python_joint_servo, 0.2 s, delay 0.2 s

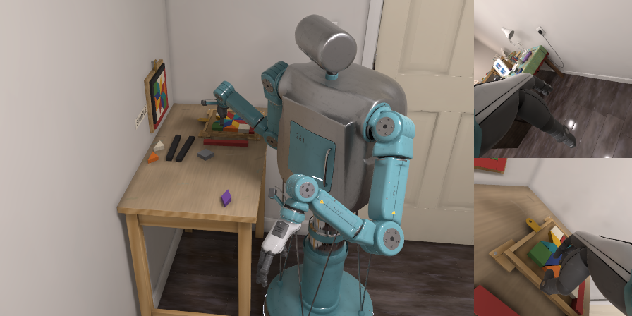R joints -10 9 78 121 -11 -103 52, 27 -631 59, 1 -1 -100, -64 -77 0, 17, tips 17 25 106, 17 69 108, 6 43 74. L joints 37 26 -23 119 13 -107 44, 507 242 149, 0 0 -100, -95 -31 0, 96, tips 15 12 123, 21 -106 124, 4 -106 125. Torso joints 305. Base. Camera 1147 914 1052, -52 -67 -53, -79 62 0
right.servo_j([-0.175, 0.149, 1.360, 2.117, -0.196, -1.803, 0.901])
right.gripper.move(0.017)
right.move_thumb(0.017, 0.025, 0.106)
right.move_index(0.017, 0.069, 0.108)
right.move_middle(0.006, 0.043, 0.074)
left.servo_j([0.650, 0.457, -0.403, 2.081, 0.218, -1.875, 0.772])
left.gripper.move(0.096)
left.move_thumb(0.015, 0.012, 0.123)
left.move_index(0.021, -0.106, 0.124)
left.move_middle(0.004, -0.106, 0.125)
torso.move(0.305)
base.move(0.000, 0.000, 0.000)

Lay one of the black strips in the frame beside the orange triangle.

right.servo_j([-0.137, 0.229, 1.174, 2.091, -0.161, -1.777, 0.852])
right.gripper.move(0.018)
right.move_thumb(0.017, 0.024, 0.106)
right.move_index(0.017, 0.070, 0.107)
